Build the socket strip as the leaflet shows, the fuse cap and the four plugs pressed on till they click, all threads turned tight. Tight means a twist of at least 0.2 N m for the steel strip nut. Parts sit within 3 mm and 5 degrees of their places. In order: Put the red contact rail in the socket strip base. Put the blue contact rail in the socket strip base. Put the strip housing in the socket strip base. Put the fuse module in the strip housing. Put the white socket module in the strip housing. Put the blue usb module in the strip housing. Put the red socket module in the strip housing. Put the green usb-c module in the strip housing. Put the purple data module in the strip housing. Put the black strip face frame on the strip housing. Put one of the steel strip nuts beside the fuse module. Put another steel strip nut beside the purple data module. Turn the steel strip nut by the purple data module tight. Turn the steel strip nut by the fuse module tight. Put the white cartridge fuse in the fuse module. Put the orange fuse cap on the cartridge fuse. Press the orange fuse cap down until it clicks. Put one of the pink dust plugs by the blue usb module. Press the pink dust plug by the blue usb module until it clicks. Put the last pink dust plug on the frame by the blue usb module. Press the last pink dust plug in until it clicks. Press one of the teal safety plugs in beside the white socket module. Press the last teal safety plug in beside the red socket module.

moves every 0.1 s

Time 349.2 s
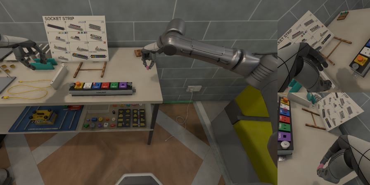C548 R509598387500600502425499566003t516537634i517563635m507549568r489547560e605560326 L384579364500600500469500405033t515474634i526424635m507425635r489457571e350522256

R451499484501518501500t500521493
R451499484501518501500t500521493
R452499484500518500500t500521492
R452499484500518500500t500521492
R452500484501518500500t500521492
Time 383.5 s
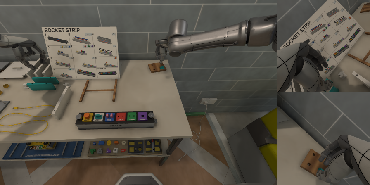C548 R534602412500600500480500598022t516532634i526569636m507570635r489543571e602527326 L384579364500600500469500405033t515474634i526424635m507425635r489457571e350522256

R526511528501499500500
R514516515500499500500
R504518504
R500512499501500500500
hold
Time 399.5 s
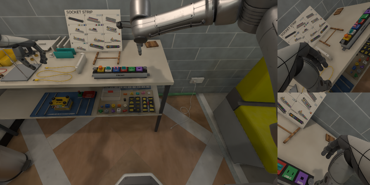C549 R501581405505600504506496600070t512508634i525593636m507594636r489544571e574515332 L384579364500600500468500405033t515474634i526424635m507425635r489457571e350522256

done
